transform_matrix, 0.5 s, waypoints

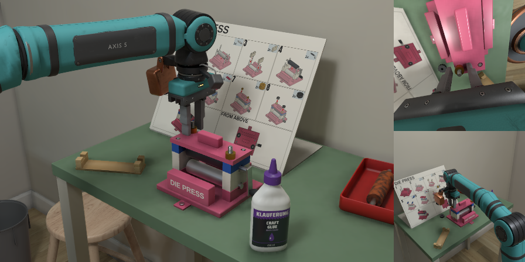R 650 -312 128, 0 0 -100, -97 26 0, 34. Camera -274 -767 578, 82 40 -41, 43 -90 -1
matrix: -0.257 -0.966 -0.001 0.650 -0.966 0.257 0.001 -0.312 -0.001 0.002 -1.000 0.128; gripper: 0.034

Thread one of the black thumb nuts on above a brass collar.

matrix: -0.257 -0.966 -0.001 0.687 -0.966 0.257 0.001 -0.305 -0.001 0.001 -1.000 0.167
